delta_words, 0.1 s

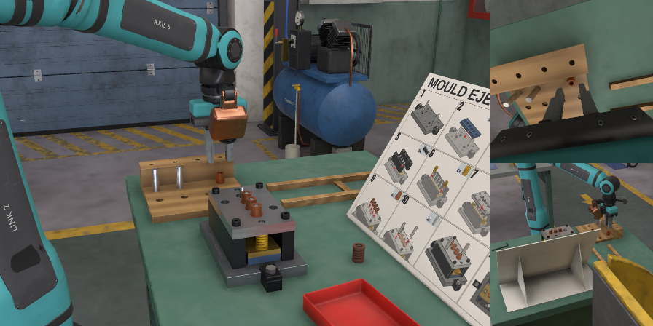R -56 357 1044, 0 100 -1, 96 0 29, 29. Camera 431, 0 34 94, 100 1 0

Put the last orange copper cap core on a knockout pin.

R down 5 away 2 tipaway 0
